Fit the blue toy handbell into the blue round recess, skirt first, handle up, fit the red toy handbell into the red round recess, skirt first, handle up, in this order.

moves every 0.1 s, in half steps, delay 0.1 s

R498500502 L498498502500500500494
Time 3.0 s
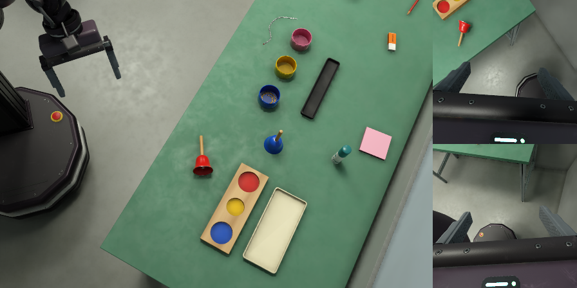C570 R349705325568573501489512401110e241693306 L451721362520590461407505464110e428686458

L514506500498496498500e490494503
L540516497495488497485e481486507
L568528495493482495500e492492501
L588536494491476491479
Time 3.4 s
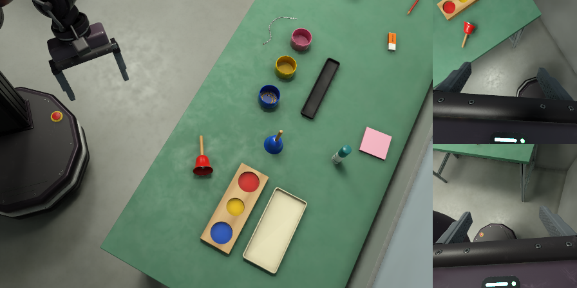C570 R349705326568573501489512401110e241693306 L459725362525589461410506457095e425684458

L600540492491474491500
R498498502 L602542492491474491491
L600544494490472489500
L600544496490472489490
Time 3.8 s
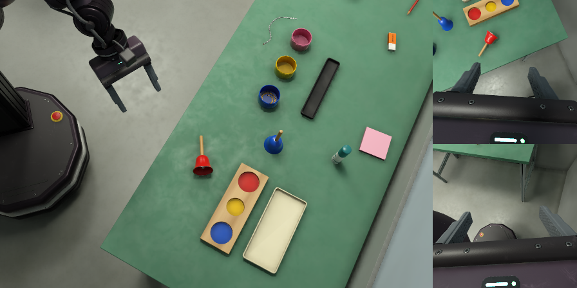C570 R349705326568573501489512401110e241693306 L482735360538584461421508439078e430686456

L599542499490472489500
L599544499488472489491
L599546499488472489500
L599546501490472489492
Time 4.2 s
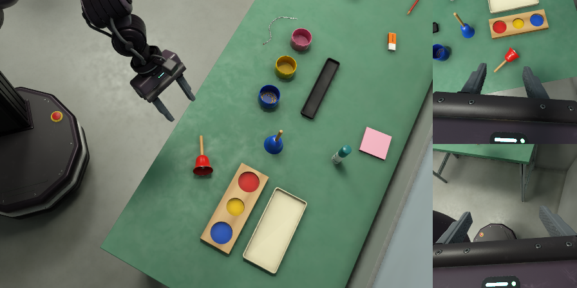C570 R349705326568573501489512401110e241693306 L504745359551578464436507424059e437688451

L597544501490472489500
L597546501490474489495
L597548503490474489500e543532462
L596548505491472491500
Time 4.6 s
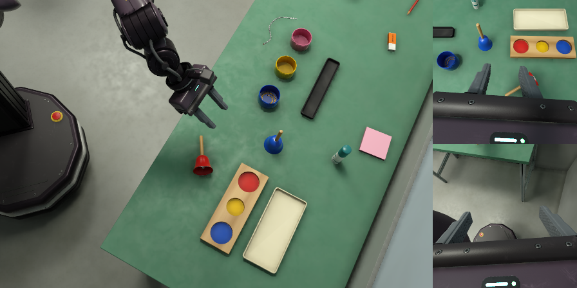C570 R349705326568573501489512401110e241693306 L526756360563572471453506412046e446692444

L596548505489472491500
L594550505490472489500
L581544505492476489500
L565536505493480493500
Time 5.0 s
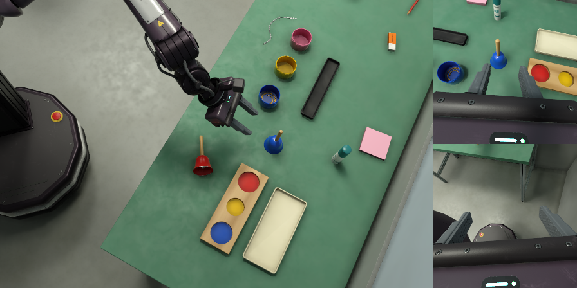C570 R349705326568573501489512401110e241693306 L547768361572566480472502404046e454699434

L541522505495486495500
L514508502
hold
hold
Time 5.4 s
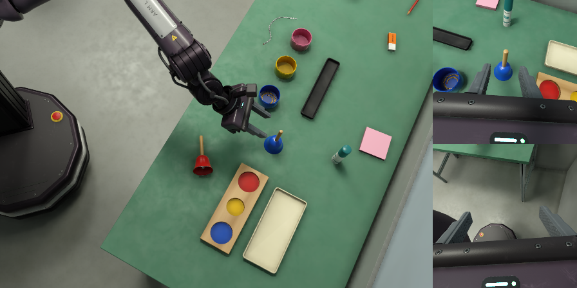C570 R349705326568573501489512401110e240693306 L553771361575564483478501403046e456701430

L498496500
hold
hold
L496496501
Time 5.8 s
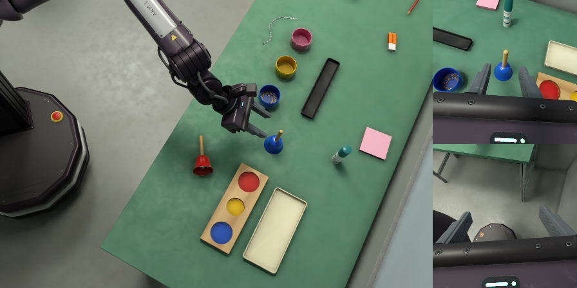C570 R349705326568573501489512401110e241693306 L553771361575564483478501403046e456701430

L496494501
hold
hold
L500500500498500500496
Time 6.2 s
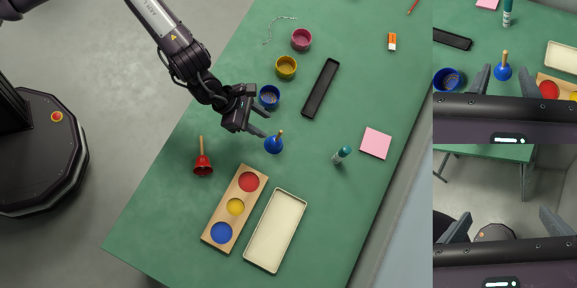C570 R349705326568573501489512401110e241693306 L552770361575564483478501403046e456701430

L510510499
L524522497500500500490
L535534493
L541538490500500500485
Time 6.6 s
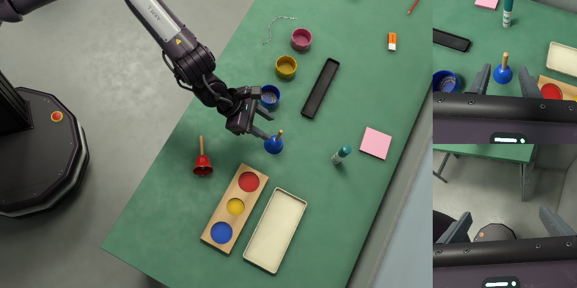C570 R349705326568573501489512401110e241693306 L558775360574565483478500403037e458705426

L537536491
L531528494
L520518497
L512508498
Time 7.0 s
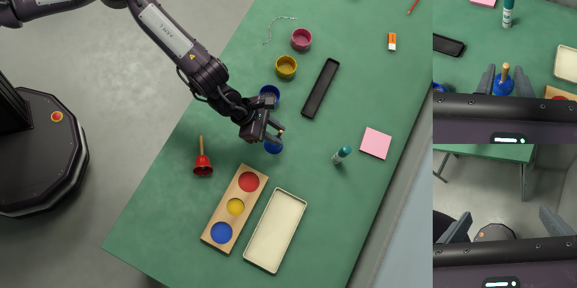C570 R349705325568573501489512401110e240693306 L565782358574565483478500403031e461710419

L504502499
L500498502500500498497
hold
hold
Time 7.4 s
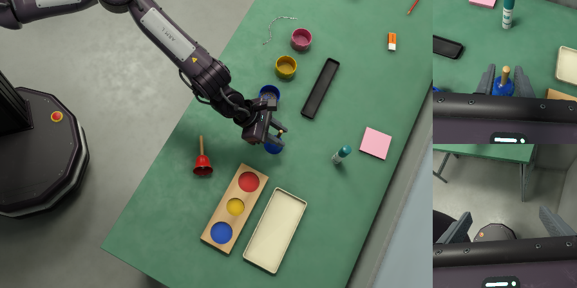C570 R349705326568573501489512401110e240693306 L566783358575564483478500403031e461711418

L496496501500500500470
hold
hold
hold
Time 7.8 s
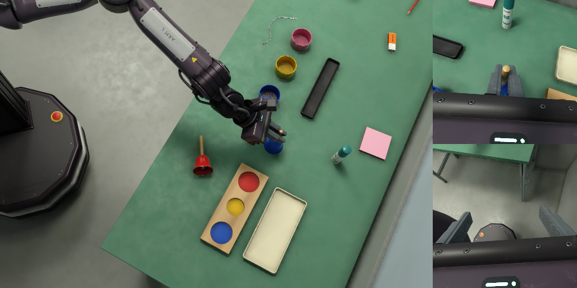C570 R349705326568573501489512401110e241693306 L566783358575564483478500403009e461711418

hold
L498494502
L496478501
L493462495500502500500
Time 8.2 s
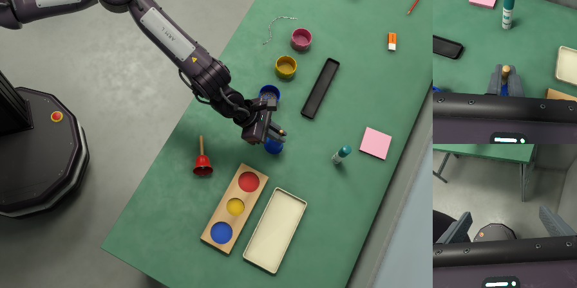C570 R349705326568573501489512401110e241693306 L566781358575564483478500403009e461711418

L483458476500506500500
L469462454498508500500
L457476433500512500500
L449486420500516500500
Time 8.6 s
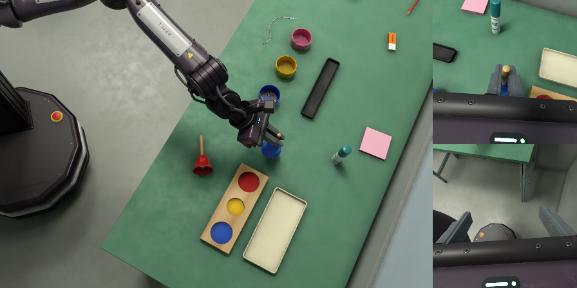C570 R349705326568573501489512401110e240693306 L560774348573564478471500404009e461710419

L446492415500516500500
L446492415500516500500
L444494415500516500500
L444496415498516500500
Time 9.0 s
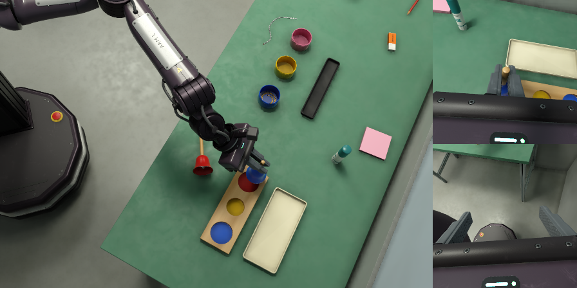C570 R349705325568573501489512401110e241693306 L549773329570565469460500408009e462712415

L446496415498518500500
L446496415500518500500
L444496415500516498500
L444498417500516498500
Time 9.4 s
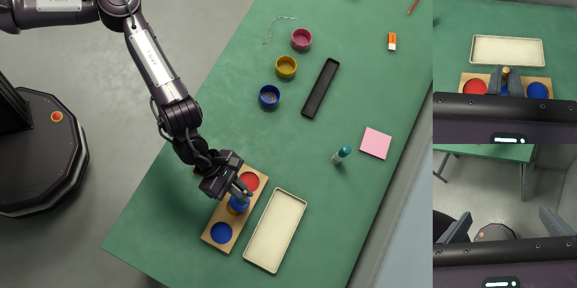C570 R349705326568573501489512401110e241693306 L537773309565564460448500414009e463717407

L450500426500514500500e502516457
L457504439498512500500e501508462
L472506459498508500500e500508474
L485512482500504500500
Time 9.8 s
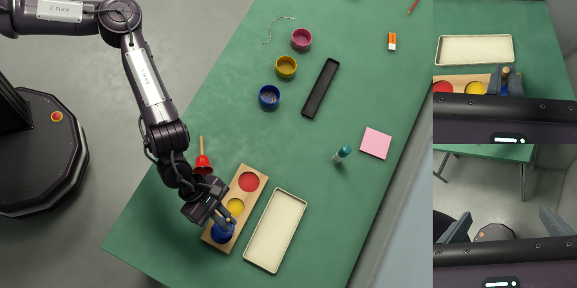C570 R349705325568573501489512401110e241693306 L529775295562564454441499419009e463719400

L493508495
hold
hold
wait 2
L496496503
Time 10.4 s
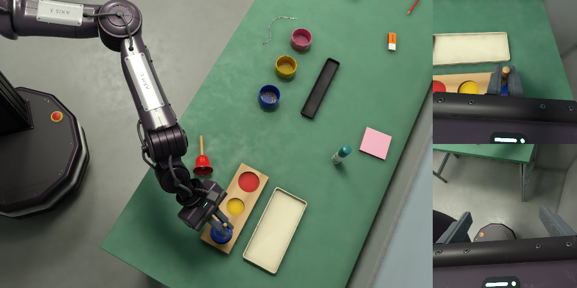C570 R349705326568573501489512401110e241693306 L528776295561564454440500420009e463720399

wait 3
L498498500
L498504500
L500508500
L500508502
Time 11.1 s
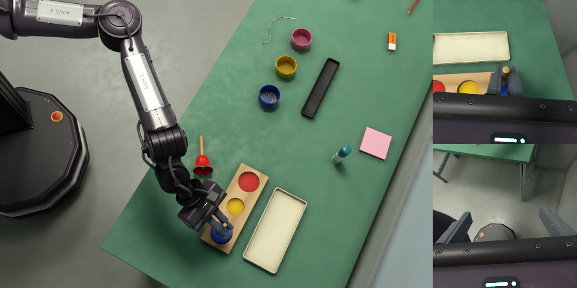C570 R349705326568573501489512401110e241693306 L528777294561564454440500420009e463720399

L498508502
L496508503
L496508501
L498508500
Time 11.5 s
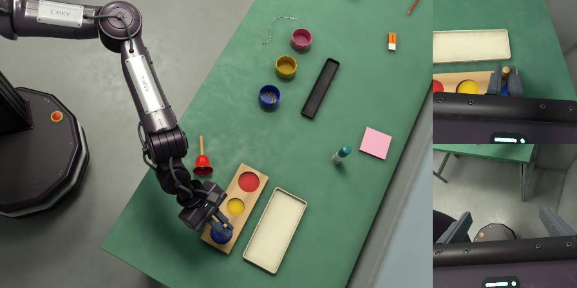C570 R349705326568573501489512401110e241693306 L528780295561564454440500420009e463721399

L498508500
L496508503
L496504503
L498498502500500500500
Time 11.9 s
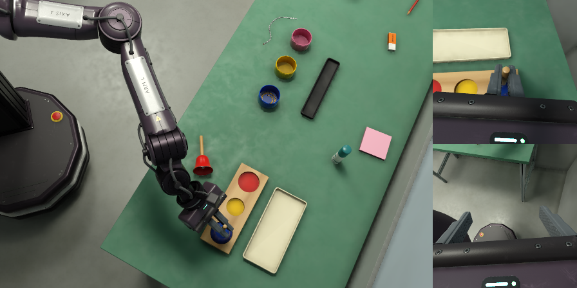C570 R349705326568573501489512401110e241693306 L528781294562564454440500420009e463721399

hold
hold
hold
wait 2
L496498501500500500527
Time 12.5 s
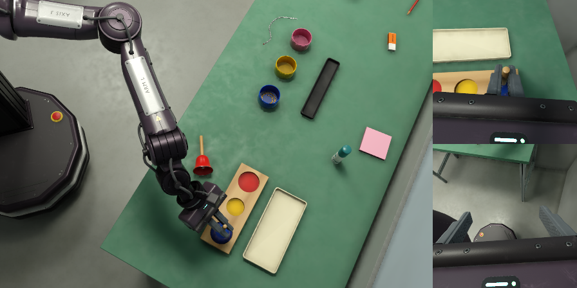C570 R349705326568573501489512401110e241693306 L528781294562564454440500420009e463721399

hold
hold
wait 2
L498496502
hold
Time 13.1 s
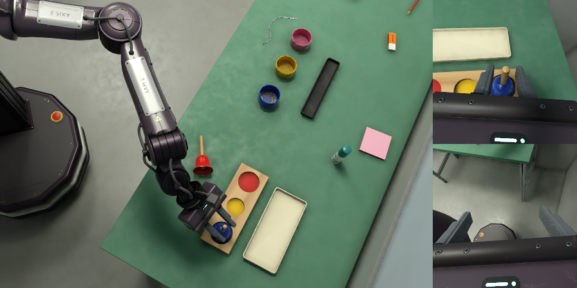C570 R349705326568573501489512401110e241693306 L528781294561564454440500420036e463721399

L489484508
L478466517
L470454534500506500500
L467454551500512500503
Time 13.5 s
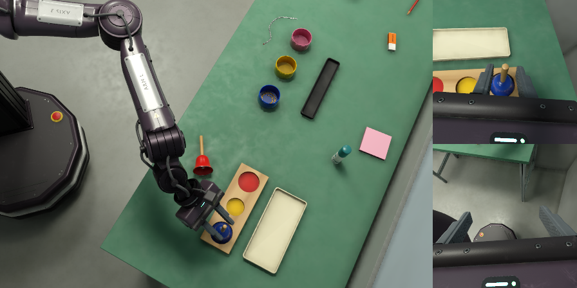C570 R349705325568573501489512401110e241693306 L525776297561564453440499420036e463718405

L471468569500522500500
L479488584500532500505
L484504593500538500500
L487510595500542500506
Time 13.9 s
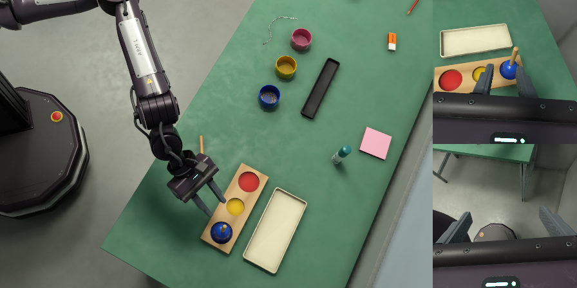C570 R349705326568573501489512401110e241693306 L520771313551564443426500433041e459706425

L485512595500542500500
L483514595498540498500e467460553
L483516595498540498500e470472544
L483518597500538500500
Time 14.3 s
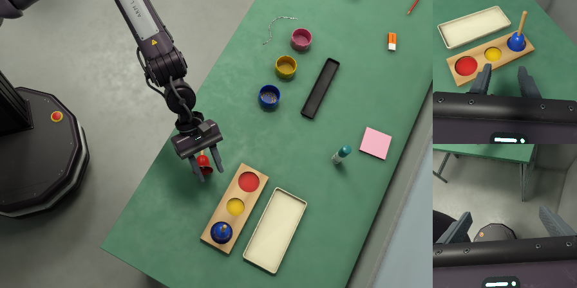C570 R349705326568573501489512401110e241693306 L517775333532563430409500458043e451696437

L483518597500536500500
L483520597500536500503
L483518585500532500500
L485516569498526500500
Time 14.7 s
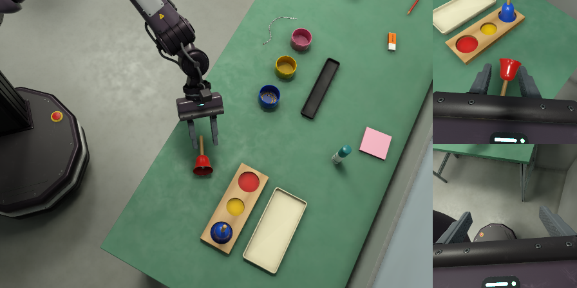C570 R349705326568573501489512401110e241693306 L513779354512564424401500485043e447692441

L490510544498516500500
L494502517500506500500
hold
L498498500
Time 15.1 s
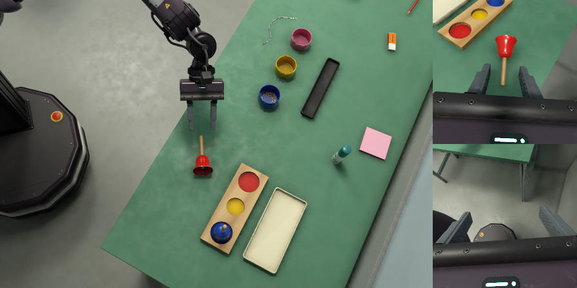C570 R349705326568573501489512401110e241693306 L512781362504563422400500495046e447692442

hold
hold
hold
L498500498500500500496
L499512490
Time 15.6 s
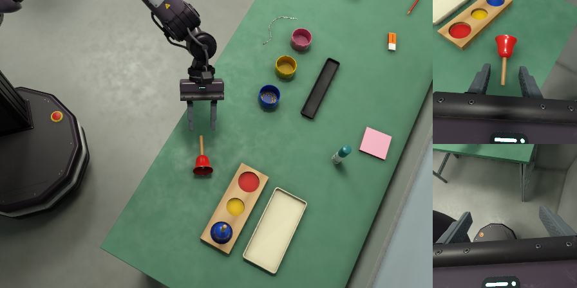C570 R349705326568573501489512401110e241693306 L512782362504563423400500495046e447692442

L500528482500500500490
L498544474
L500552470500500498485
L500546470
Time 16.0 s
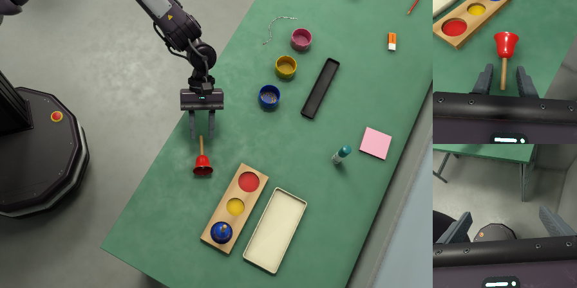C570 R349705326568573501489512401110e241693306 L512791356504563422400500495031e452698437

L499538476500500500497
L498526484
L497516490500500500472
hold
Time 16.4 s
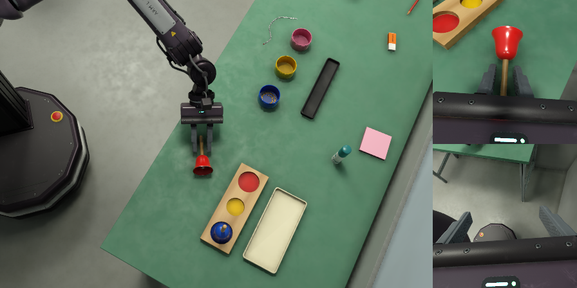C570 R349705326568573501489512401110e241693306 L512798352504563423400500495014e455702433

hold
L498498500
L498494500
L500478500502500498500
L500458500503504495500e488482516
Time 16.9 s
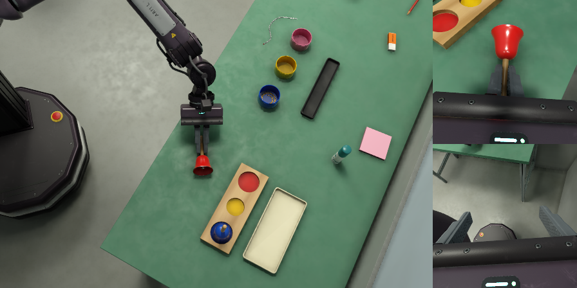C570 R349705326568573501489512401110e241693306 L512797352504563423400500495008e454701433

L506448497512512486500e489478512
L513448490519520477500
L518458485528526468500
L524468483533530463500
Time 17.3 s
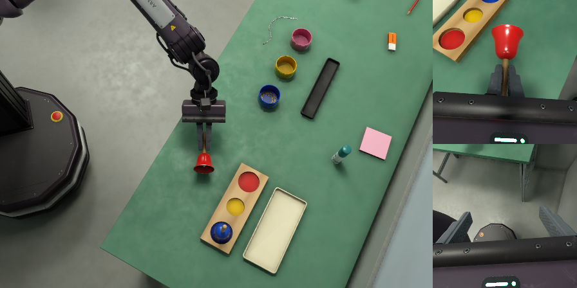C570 R349705326568573501489512401110e241693306 L515787350505571430401513507008e453695433

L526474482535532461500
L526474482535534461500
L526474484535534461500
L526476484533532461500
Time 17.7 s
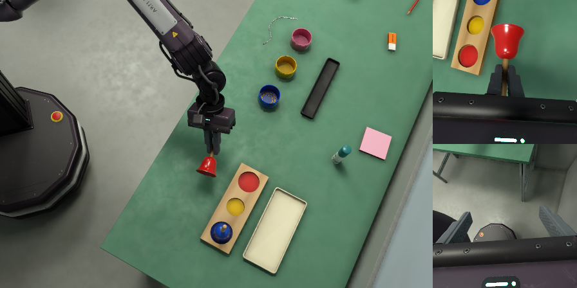C570 R349705325568573501489512401110e241693306 L521782346513585449414535538008e456692425

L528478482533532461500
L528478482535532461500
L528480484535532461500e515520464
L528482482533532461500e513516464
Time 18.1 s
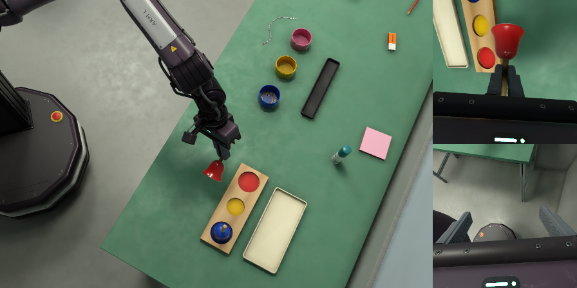C570 R349705326568573501489512401110e241693306 L528778342528590468439543567008e459694417

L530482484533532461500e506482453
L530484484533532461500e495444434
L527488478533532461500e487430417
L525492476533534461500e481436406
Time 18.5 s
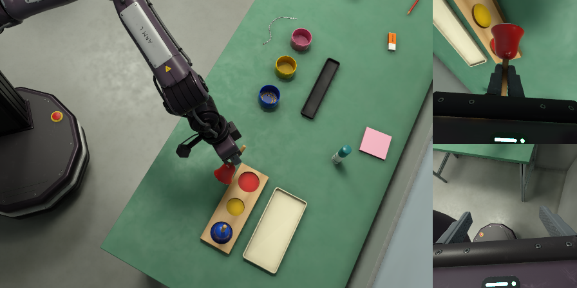C570 R349705326568573501489512401110e241693306 L535775338548586483470535589008e459685404

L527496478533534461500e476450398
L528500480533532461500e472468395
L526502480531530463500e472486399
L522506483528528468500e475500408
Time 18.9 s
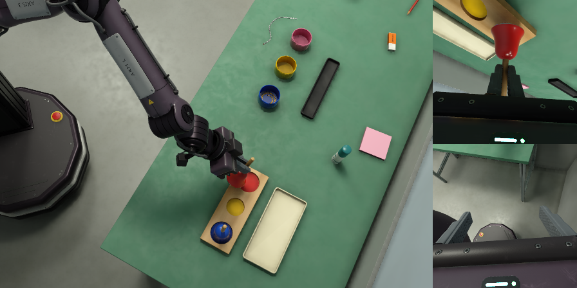C570 R349705325568573501488512401110e241693306 L542775333568572489502514599008e453677382

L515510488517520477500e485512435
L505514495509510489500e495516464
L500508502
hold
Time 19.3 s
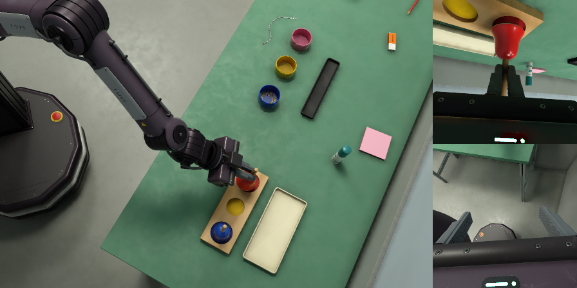C570 R349705325568573501489512401110e241692306 L545779330576564488515500599008e451679373

L498496502500500500500
hold
L498496500500500498500
L498490502499500492500
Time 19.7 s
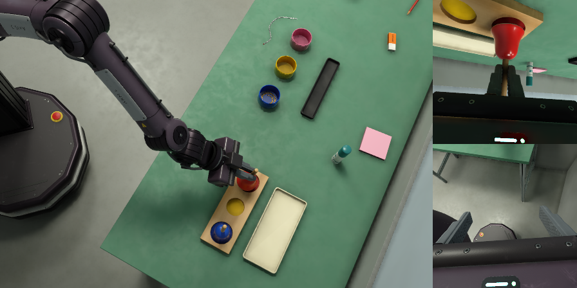C570 R349705326568573501489512401110e241692306 L545778330577563488515500599008e451679372

L499484504498500488500
L498490502498500488500
L498502502499500490500
hold
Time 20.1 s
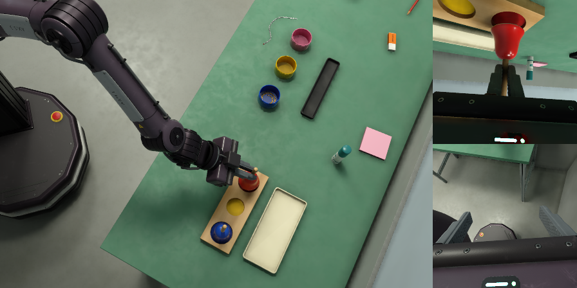C570 R349705326568573501489512401110e241692306 L545777331581557487516500599008e451679371

hold
hold
hold
L498498502
L498504500
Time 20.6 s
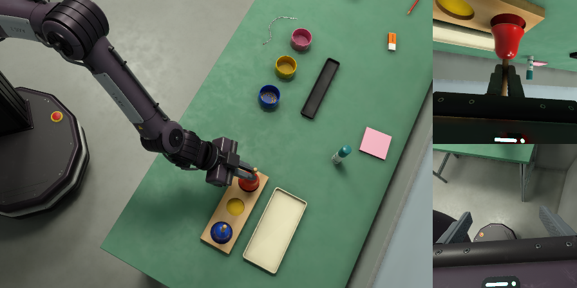C570 R349705326568573501489512401110e241692306 L545778331582556487516500599008e451680371

L498508500
L498508502
L496508503
L496508501
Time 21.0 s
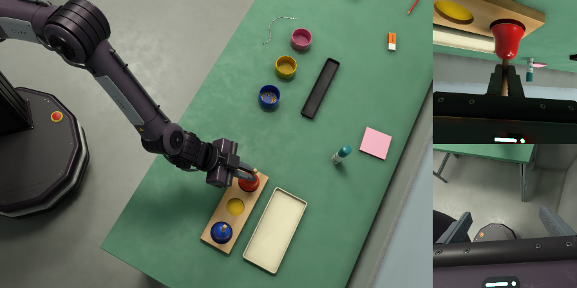C570 R349705325568573501489512401110e241692306 L545780331582556487515500599008e452681370

L498508500
L498508502
L496508503
L496508501
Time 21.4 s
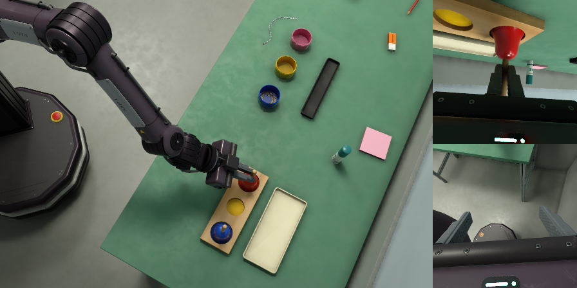C570 R349705326568573501489512401110e241692306 L545783331582556487516500599008e452683370

hold
L498502502
hold
hold
L498498500
